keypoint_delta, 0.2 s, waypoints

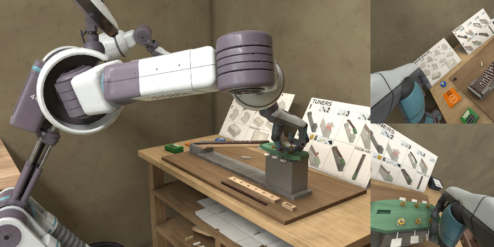R 341 398 1217, 7 100 0, 100 -7 2, 0, tips 20 44 133, 27 70 135, 9 56 79. L -82 214 1880, 1 100 0, -94 1 -35, 42, tips 22 -16 147, 21 -101 148, 9 -55 93. Base. Camera 566, -1 23 97, 100 4 0

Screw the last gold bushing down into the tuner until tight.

R499500503500500500500500500t500499500i500500500m500500500 L500501501t499499500i500500500m500500499 B500500500
